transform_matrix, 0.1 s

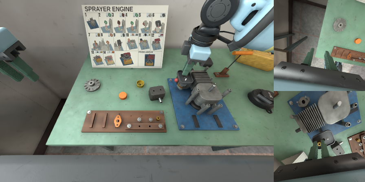R 518 -198 112, 0 0 -100, -97 24 0, 12. L 413 319 188, 0 0 -100, 0 -100 0, 36. Base. Head 0 54. Camera 211 0 399, 58 0 -81, 0 -100 0
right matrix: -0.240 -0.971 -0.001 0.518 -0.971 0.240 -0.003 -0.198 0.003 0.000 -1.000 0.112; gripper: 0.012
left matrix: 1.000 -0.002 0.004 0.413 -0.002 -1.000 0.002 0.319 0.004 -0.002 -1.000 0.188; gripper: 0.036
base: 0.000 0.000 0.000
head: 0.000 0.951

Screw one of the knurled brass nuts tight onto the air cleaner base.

right matrix: -0.232 -0.973 0.008 0.519 -0.973 0.232 -0.003 -0.197 0.001 -0.009 -1.000 0.113; gripper: 0.022
